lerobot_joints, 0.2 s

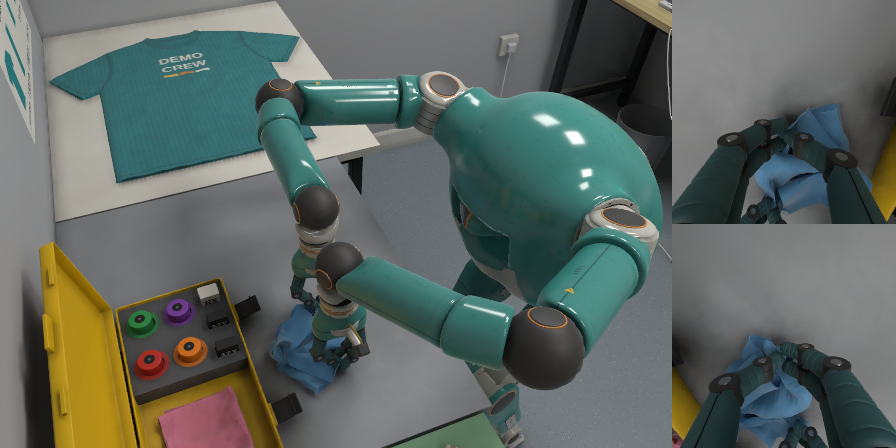R joints 123 50 -77 105 -84 88 100, 481 -40 812, 1 1 -100, -95 31 -1, 0, tips 0 -9 146, 12 4 146, -12 5 147. L joints 133 57 -94 103 -76 77 68, 508 84 811, 0 0 -100, 100 -7 0, 0, tips 0 7 145, 12 -4 146, -12 -4 147. Torso joints 310. Base. Camera 789 584 1689, -35 -63 -70, -88 48 0
{"right_j1.pos": 122.5, "right_j2.pos": 50.3, "right_j3.pos": -77.4, "right_j4.pos": 105.0, "right_j5.pos": -83.6, "right_j6.pos": 87.6, "right_j7.pos": 100.1, "right_grip.pos": 0, "right_thumb_x.pos": 0.0, "right_thumb_y.pos": -8.9, "right_thumb_z.pos": 145.6, "right_index_x.pos": 11.5, "right_index_y.pos": 3.9, "right_index_z.pos": 146.2, "right_middle_x.pos": -11.5, "right_middle_y.pos": 4.5, "right_middle_z.pos": 146.9, "left_j1.pos": 133.0, "left_j2.pos": 56.5, "left_j3.pos": -94.1, "left_j4.pos": 102.9, "left_j5.pos": -75.8, "left_j6.pos": 77.4, "left_j7.pos": 68.2, "left_grip.pos": 0, "left_thumb_x.pos": 0.0, "left_thumb_y.pos": 7.2, "left_thumb_z.pos": 145.1, "left_index_x.pos": 11.5, "left_index_y.pos": -3.7, "left_index_z.pos": 146.3, "left_middle_x.pos": -11.5, "left_middle_y.pos": -3.7, "left_middle_z.pos": 146.8, "t1.pos": 310.3, "forward.pos": 0.0, "left.pos": 0.0, "turn_left.pos": 0.0}

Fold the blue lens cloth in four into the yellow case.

{"right_j1.pos": 123.6, "right_j2.pos": 51.0, "right_j3.pos": -77.8, "right_j4.pos": 105.3, "right_j5.pos": -82.6, "right_j6.pos": 87.6, "right_j7.pos": 98.3, "right_grip.pos": 0, "right_thumb_x.pos": 0.0, "right_thumb_y.pos": 10.9, "right_thumb_z.pos": 135.0, "right_index_x.pos": 11.5, "right_index_y.pos": -10.4, "right_index_z.pos": 138.7, "right_middle_x.pos": -11.5, "right_middle_y.pos": -11.5, "right_middle_z.pos": 139.1, "left_j1.pos": 133.7, "left_j2.pos": 57.2, "left_j3.pos": -93.8, "left_j4.pos": 103.5, "left_j5.pos": -75.6, "left_j6.pos": 78.2, "left_j7.pos": 67.8, "left_grip.pos": 0, "left_thumb_x.pos": 0.0, "left_thumb_y.pos": -11.9, "left_thumb_z.pos": 134.8, "left_index_x.pos": 11.5, "left_index_y.pos": 10.6, "left_index_z.pos": 139.0, "left_middle_x.pos": -11.5, "left_middle_y.pos": 11.9, "left_middle_z.pos": 139.1, "t1.pos": 314.0, "forward.pos": 0.1, "left.pos": 0.1, "turn_left.pos": 0.0}
